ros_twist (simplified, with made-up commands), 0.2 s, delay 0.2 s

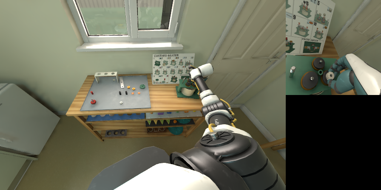R 437 -725 996, 4 -1 -100, 41 -91 3, 11, tips 15 32 124, 24 60 126, 6 55 125, -10 43 56, -22 42 51. Base. Head -25 48. Camera 62 -39 1542, 61 -28 -74, -42 -91 0

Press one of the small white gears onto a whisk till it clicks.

twist: {linear: {x: 0.002, y: 0.000, z: 0.000}, angular: {x: 0.00, y: 0.00, z: 0.00}}
gripper: {position: 0.015}
thumb: {thumb_x: -0.017, thumb_y: -0.104, thumb_z: 0.029}
index: {index_x: 0.013, index_y: 0.079, index_z: 0.022}
middle: {middle_x: 0.001, middle_y: 0.041, middle_z: 0.012}
ring: {ring_x: 0.000, ring_y: 0.000, ring_z: 0.000}
little: {little_x: 0.000, little_y: 0.000, little_z: 0.000}
cmd_vel: {linear: {x: 0.000, y: 0.000}, angular: {z: 0.00}}
head: {pan: 0.00, tilt: 0.00}
